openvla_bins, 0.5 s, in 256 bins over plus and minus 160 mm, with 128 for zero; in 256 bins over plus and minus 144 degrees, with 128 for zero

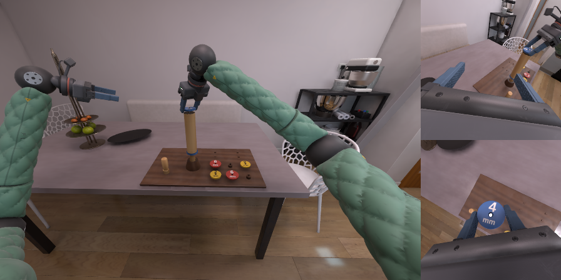R -93 -139 612, -32 57 75, 78 -29 55, 57. L -411 -191 596, 76 2 65, 58 44 -69, 110. Camera 490, 0 -89 -46

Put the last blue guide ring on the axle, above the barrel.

128 135 130 130 127 129 102 128 128 128 128 128 128 255
